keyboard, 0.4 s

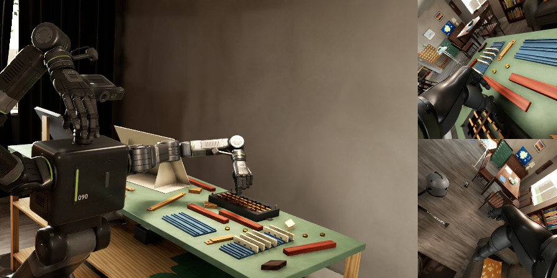R -286 209 1090, 0 100 0, 73 0 -68, 96, tips 15 -12 123, 21 106 124, 4 106 125, -13 107 122, -28 104 102. L 171 601 1942, 4 99 -12, -21 13 97, 8, tips 15 -31 124, 15 -63 126, 6 -43 75, -10 -40 66, -21 -39 60. Base. Camera 1572, 1 19 98, 100 -7 0

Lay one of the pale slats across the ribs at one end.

L> d4 s86 i1 e16
